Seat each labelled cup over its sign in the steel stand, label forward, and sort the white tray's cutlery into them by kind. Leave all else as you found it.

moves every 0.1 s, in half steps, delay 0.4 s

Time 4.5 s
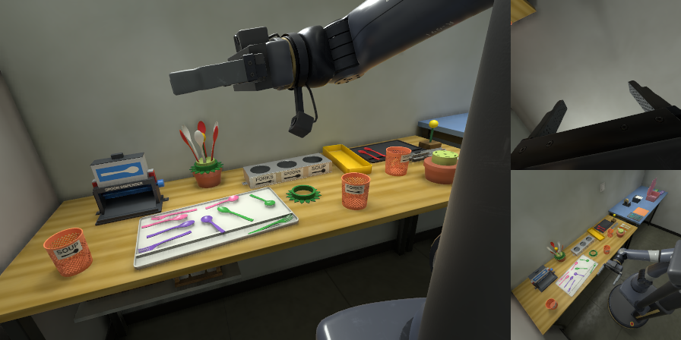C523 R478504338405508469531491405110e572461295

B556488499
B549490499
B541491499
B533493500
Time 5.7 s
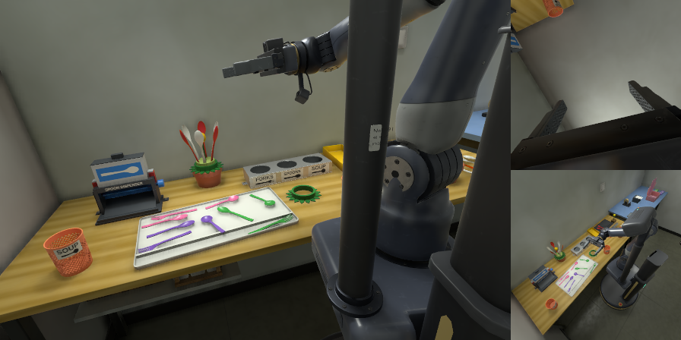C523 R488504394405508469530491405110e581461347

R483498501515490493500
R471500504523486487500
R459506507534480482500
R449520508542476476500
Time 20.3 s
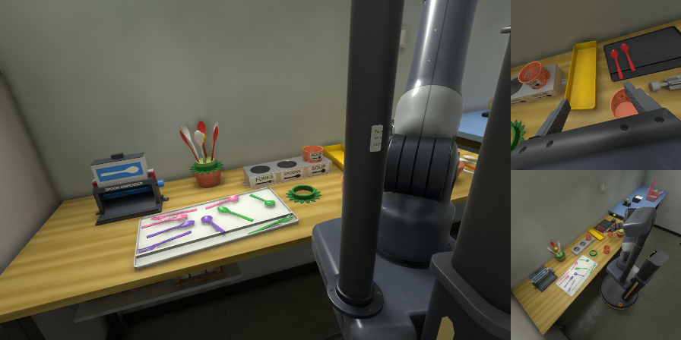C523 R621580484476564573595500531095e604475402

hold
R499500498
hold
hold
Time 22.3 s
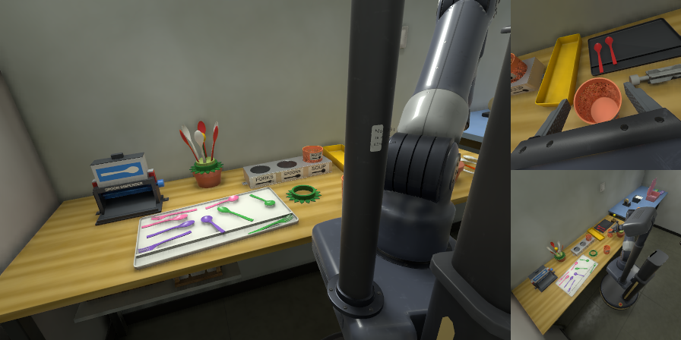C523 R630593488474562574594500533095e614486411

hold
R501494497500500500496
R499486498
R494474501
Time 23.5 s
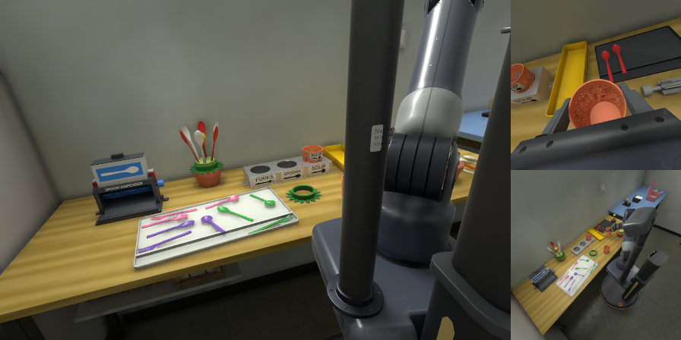C523 R617583493478563574596499528081e600476407

R400466513501506497500
R397466514501506497500
R400466513502504499500
R397466514503504501500
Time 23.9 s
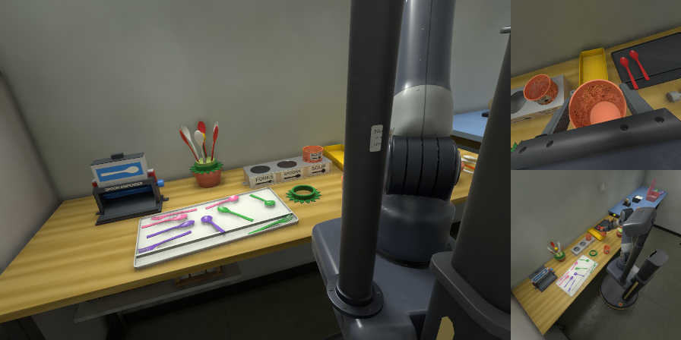C523 R596575496485565574597496523081e585470403

R398466513503506501500
R399466515503506501500
R401466514503506503500
R400472513502506504500
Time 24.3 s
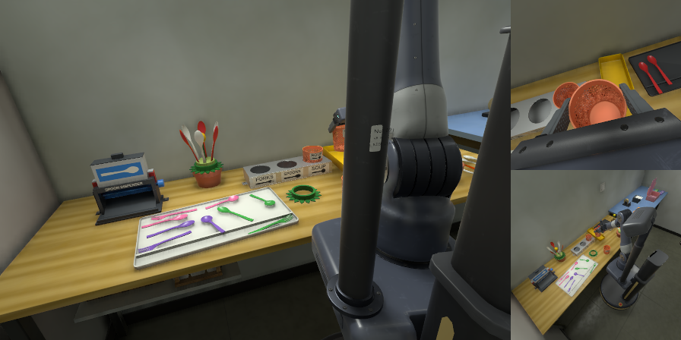C523 R573568499490565576598494519081e573467398

R398484513502508504500
R399500515502510505500
R412530514502510505500
R432558509502510504500
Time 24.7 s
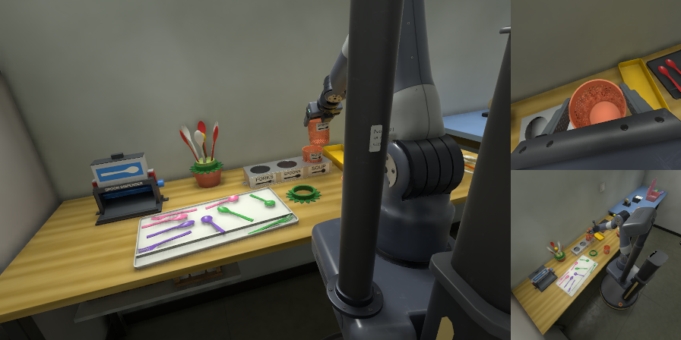C523 R551561503493563577599494513081e565466396

R456576505502506504500
R478576501502500504500
R495560498500498504500
R501536497
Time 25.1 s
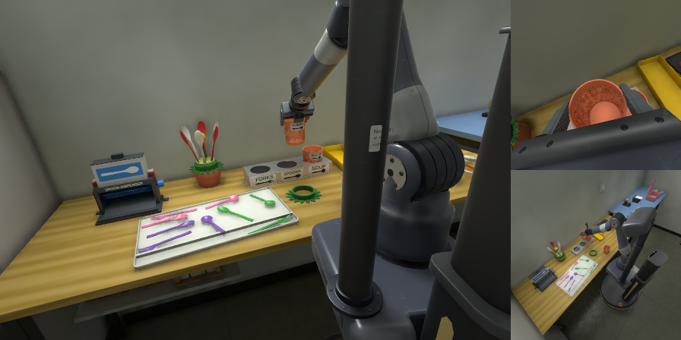C523 R531564506498562579600497505081e554471404

R504516498
hold
hold
hold
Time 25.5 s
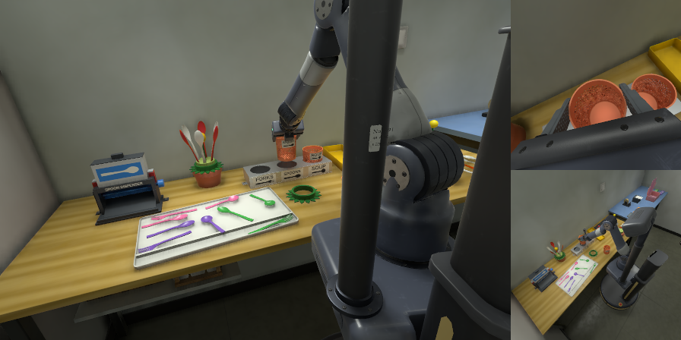C523 R526579507497561579600499505081e549477412

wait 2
R504496498
hold
R504498498
hold
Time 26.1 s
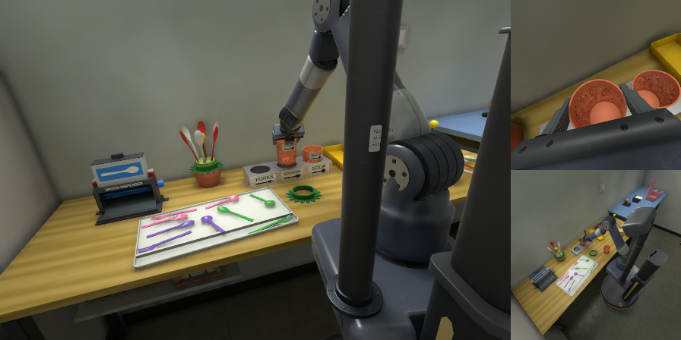C523 R526580507497561579600500505081e549478412

hold
R500506500
R501516502
R501522502
R502526499
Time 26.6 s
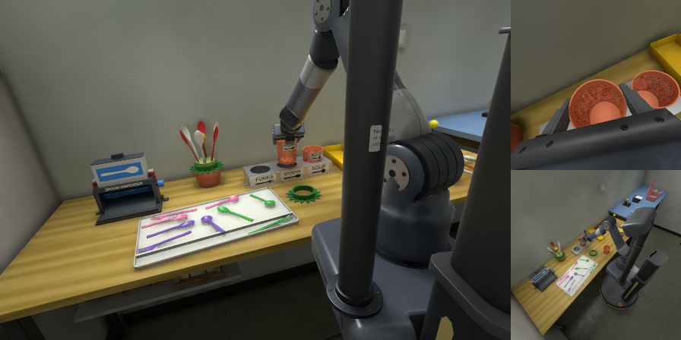C523 R526580507497561579600500505081e550478412

R501534497
R501540497
R502538499
R502530499
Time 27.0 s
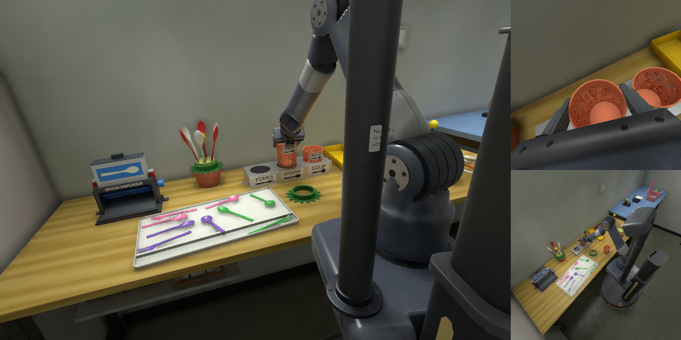C523 R526584507497561579600500505081e549479414

R502524499
R501516497500500500515
hold
hold
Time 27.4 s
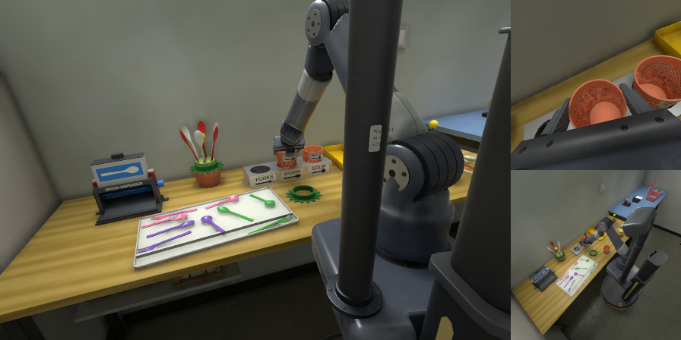C523 R526593507496561579600500505081e546485420

R502498499
R502498499
R503490492
R503476483
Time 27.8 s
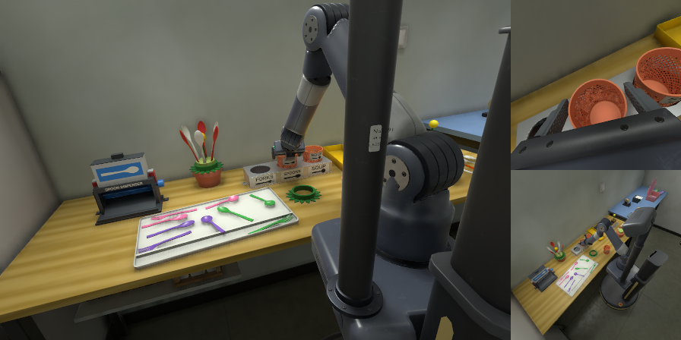C523 R526595507496561579600500505096e545486421

R506458469500502500500
R512446453498506501500
R525454434498510501500
R538472419498516501500
R550492411498522501500
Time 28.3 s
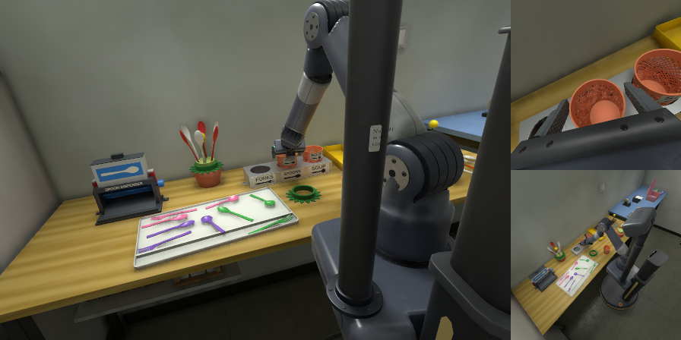C523 R526592505497561579600500505096e546482417

R556508411496524500500
R557510408496526500500
R560504409496528500500
R560500409496528502500
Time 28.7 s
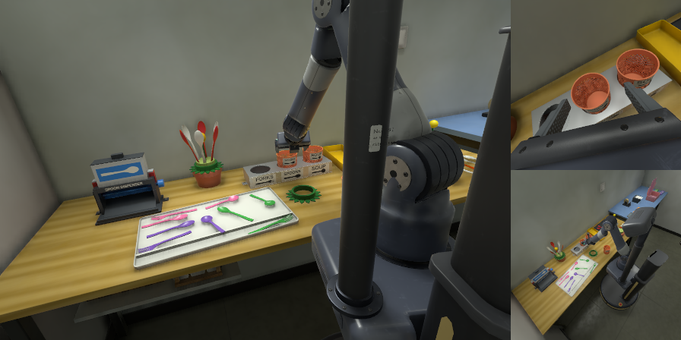C523 R532584490504562578600500495096e549473405

R560496409496528502500
R559494407496528500500
R558492405496528500500
R557490408496526502500
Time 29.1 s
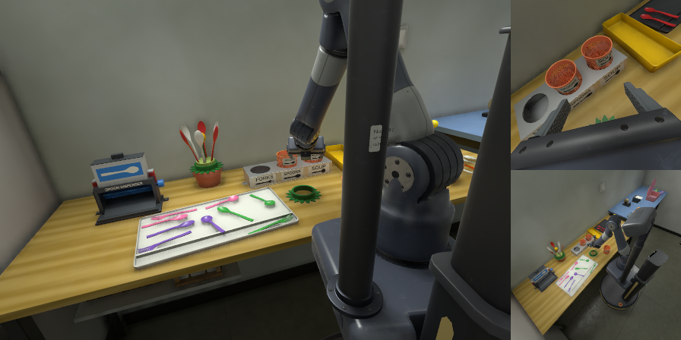C523 R545585470518564574597500476096e551469397

R555490409496526502500
R552490417496524502500
R545492429496522502500
R533494447498516501500
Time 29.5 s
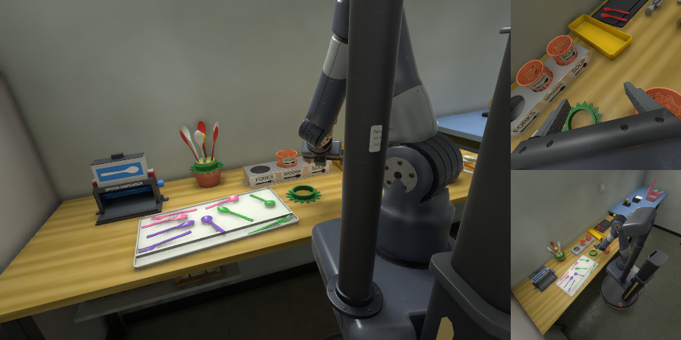C523 R557583450532566568590500457096e555464386

R519496469498510501500
R509498487
hold
hold
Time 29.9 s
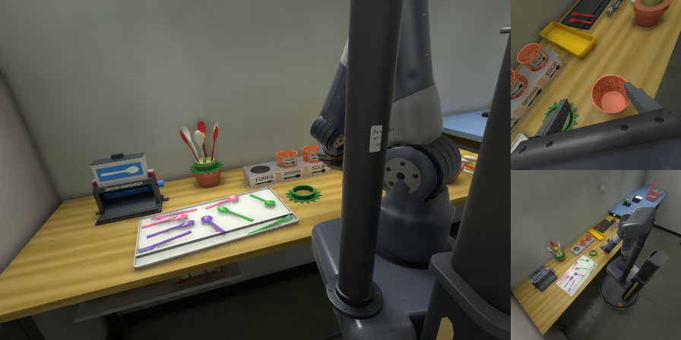C523 R567581433542568560582500443096e560461376

hold
hold
hold
R499502503
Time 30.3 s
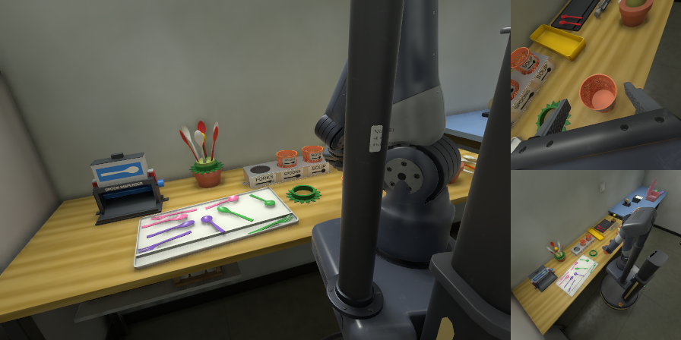C523 R569581430544569558580500440096e561461375

hold
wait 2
R500500500500504500500
R500500500500510500500
R502502504500518500500
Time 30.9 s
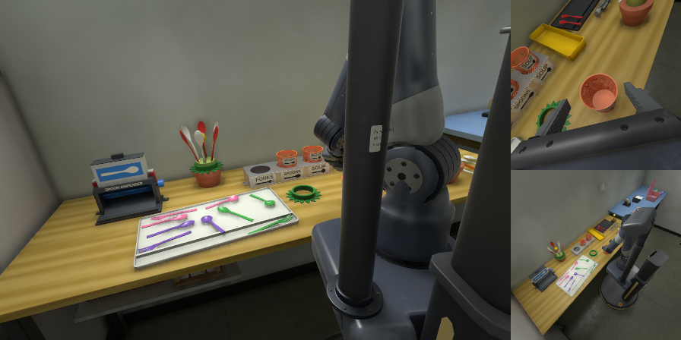C523 R569581430544569558580500440096e561461375

R502504505500524500500
R504512509502526499500
R510520513502524499500
R522534519503516497500
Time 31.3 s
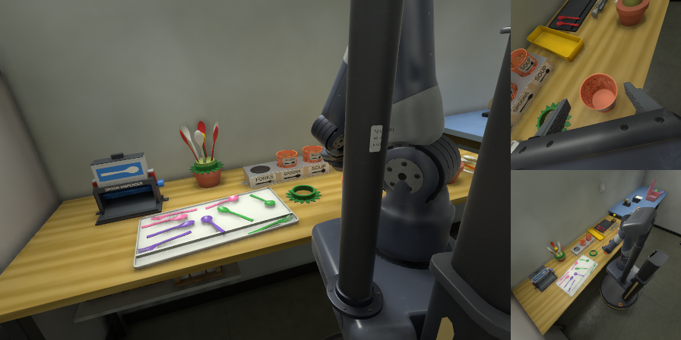C523 R569582431548569555575500434096e559462377

R528544522503508497500
R527544521503502497500
R523536516
R517526512502500499500
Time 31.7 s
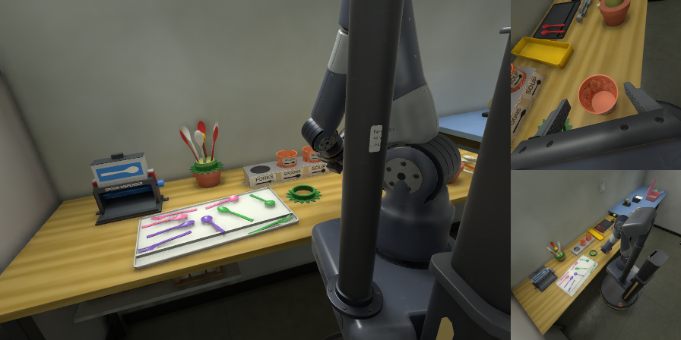C523 R571586434557567547564500423096e552465388

R513518509502500499484
R508510503
R504504500502500499500
hold
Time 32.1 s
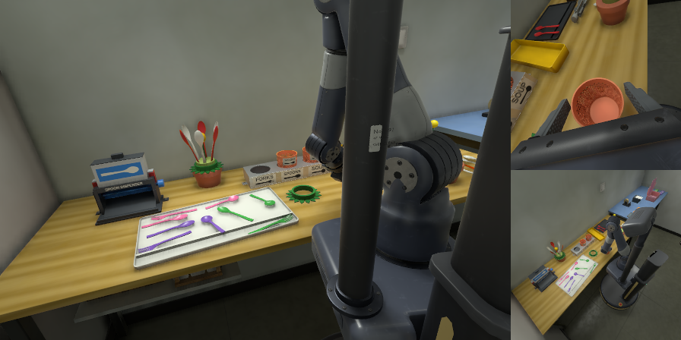C523 R576594437559565547563500422096e547472401

R500496500500500500496
R500488500
R498478501
R485460511500496500500
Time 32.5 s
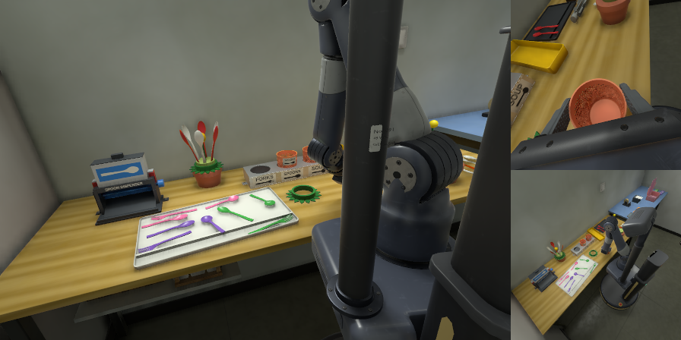C523 R577596438559565548563500422081e546474403

R469446528500492500500
R449446543500488500500
R433454555500484500500
R424462561500482500500
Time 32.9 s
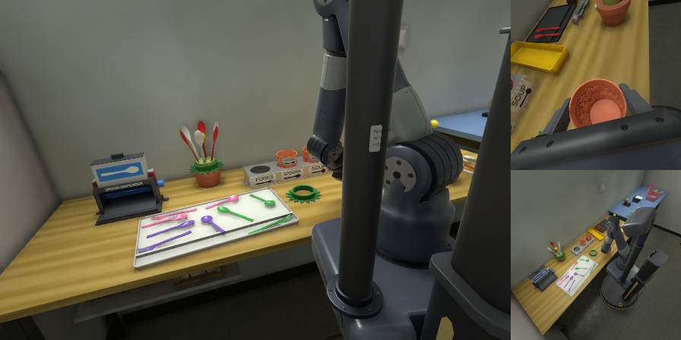C523 R575591439559565548564500423081e549470397

R422468564500480500500
R420472565502480499500
R422476564503480501500
R420476565501480502500
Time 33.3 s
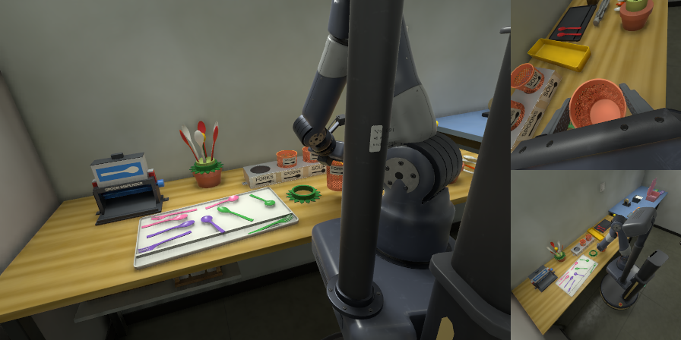C523 R561581450553565554572500430081e551466390

R423476562500480500500
R421476562500480500500
R420476565501480502500
R422474564501482502500
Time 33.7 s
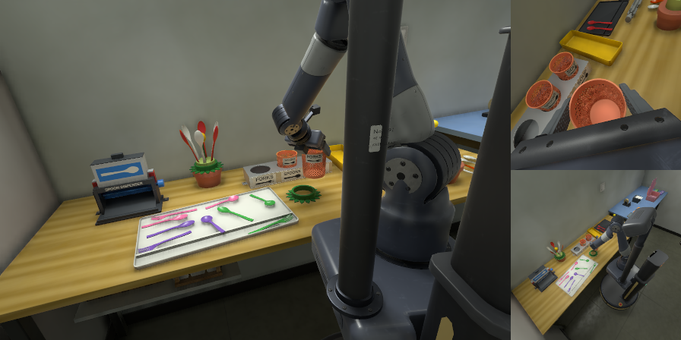C523 R543575465545565562581500441081e548468391

R421476562502480499500
R419480563502480499500
R421486562501480502500
R424502559501482502500
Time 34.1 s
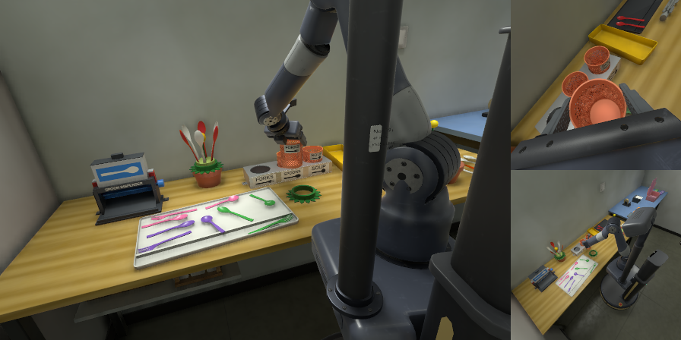C523 R526570479536565567589500453081e543471395

R430520554501482502500
R448542541500486500500
R471554524500492500500
R489546509
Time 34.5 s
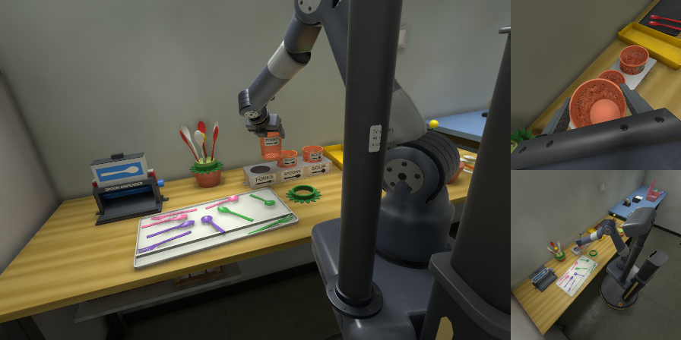C523 R508568493526565572594500467081e536476402

R498530501
R501516497
hold
hold
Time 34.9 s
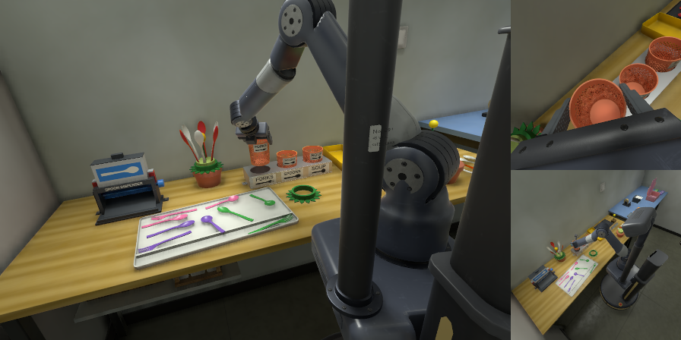C523 R500578499521565573596499473081e530484409

hold
hold
hold
R504496498
hold
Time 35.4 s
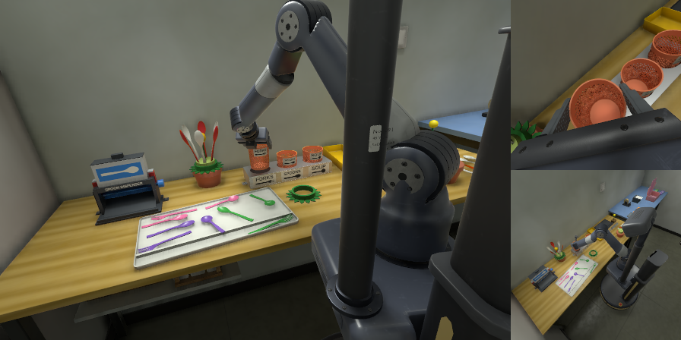C523 R500580499521565573596500473081e529485409

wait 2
R502508499
R502520499
R502530499
R502538499
R501544497
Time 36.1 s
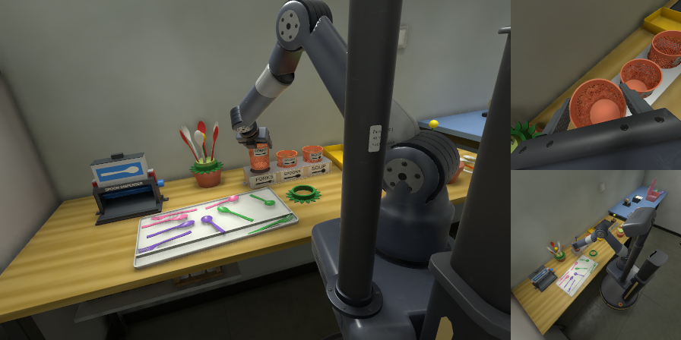C523 R500580499521565573596500473081e529485410

R501544497
R502536499501498502500
R502522499501498502515
R504510498500500500500
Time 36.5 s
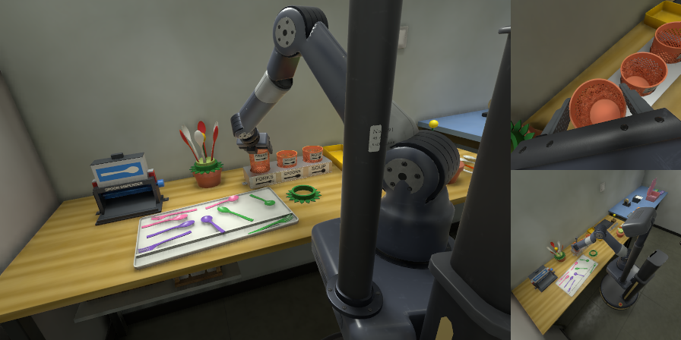C523 R500588499521565573596500473081e526490413

hold
hold
R501494497
R499486494
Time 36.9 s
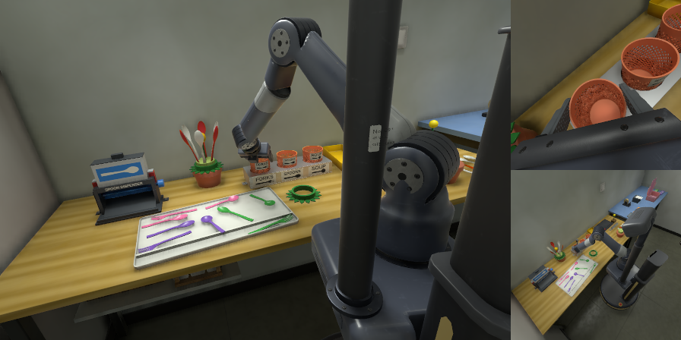C523 R500595499520565574597500474085e525493415

R498476486500498500500
R491464476497490499500
R484454465497482497500
R482460464495474498500
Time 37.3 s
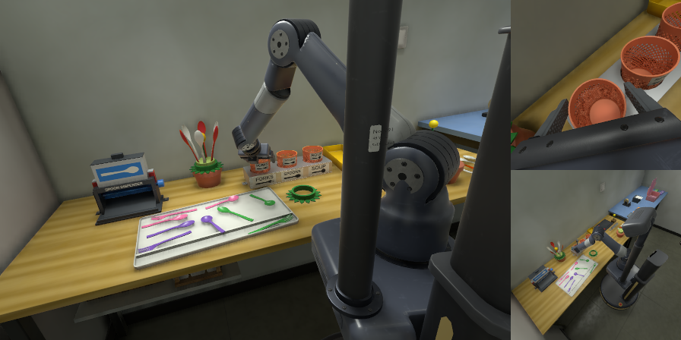C523 R500595499520565573596500474096e525492414

R479470468495466498460
R480480472495462498460
R479488472495462498460
R480492476495464498460
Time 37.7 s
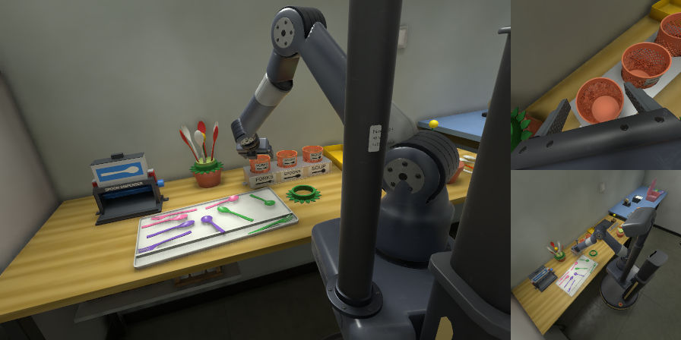C523 R497587493514566574599498483096e529484408

R480496476496464500460
R482496475496462500460
R483498477496462500460
R481498478498462501467
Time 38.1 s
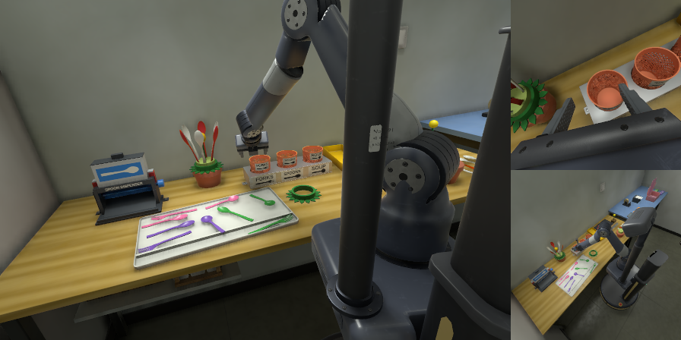C523 R492583487495569572599496511070e534479404

R481502478498464501500
R485502482498470501500
R489502485498474501500
R492500486498478501500
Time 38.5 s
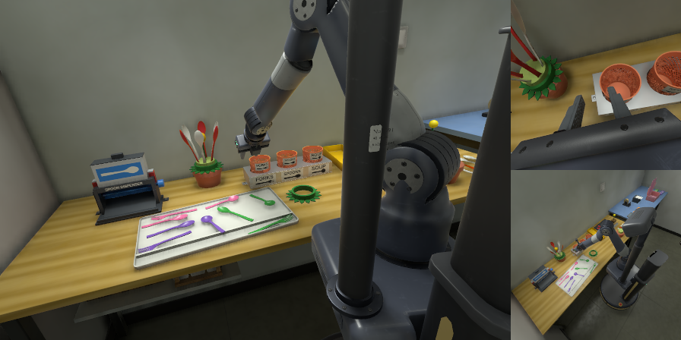C523 R488583483478571567594497535038e537477402

R491500484498476501500
R487502482499472503500
R485504481499466503500
R483504477502462504500
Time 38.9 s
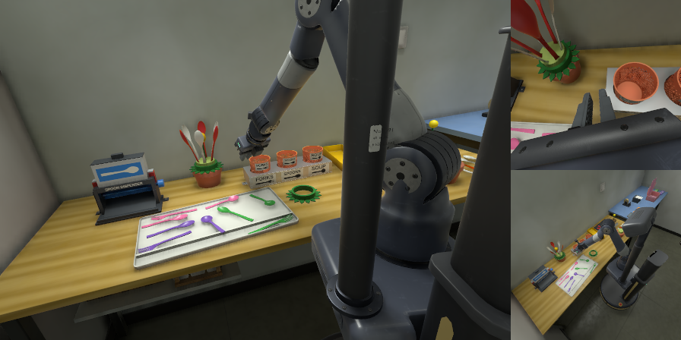C523 R484584479461572557581498558014e540476403

R483504477502464504500
R483506477500464504500
R482508475500462504500
R485510476500464504500
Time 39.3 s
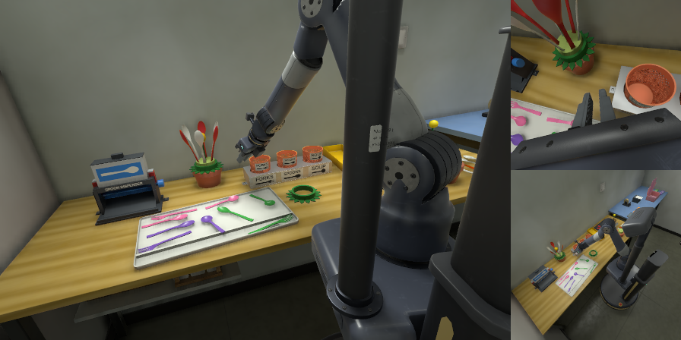C523 R481585475448572546566499575014e541476405

R487510475500462504500
R486512474501462506500
R485514476501464506500
R487516475501464506500
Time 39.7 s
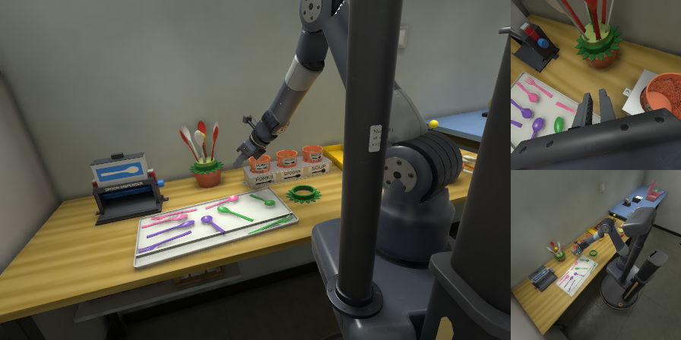C523 R476587470435570530543500590014e542478409

R487516475501464506500
R488520475501462506500
R488524475501462506500
R488526475501462506500
